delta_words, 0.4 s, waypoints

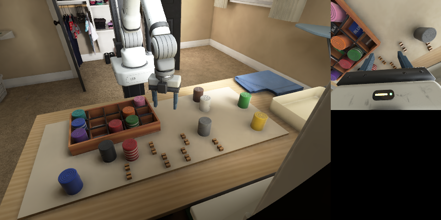R -10 397 574, 0 100 0, 97 0 -23, 68. Base. Camera 559, -1 59 80, 100 2 0

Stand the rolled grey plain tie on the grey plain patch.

R right 128 down 16 near 6 tipaway 0
